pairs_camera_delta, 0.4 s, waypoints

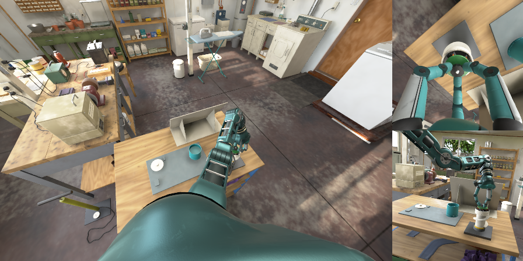R 243 104 801, 0 63 78, -76 -50 41, 23, tips 0 -21 152, 17 10 152, -16 9 152. Base. Camera 1713, 0 -63 -78

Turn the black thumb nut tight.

position x=-1 y=+0 z=-1 rotation rx=-0.1 ry=-1.7 rz=-1.5 grip=+6 thumb thumb_x=+0 thumb_y=-3 thumb_z=-1 index index_x=+2 index_y=+1 index_z=+0 middle middle_x=-3 middle_y=+1 middle_z=+0 | base forward=+0 left=+0 turn_left=+0.0
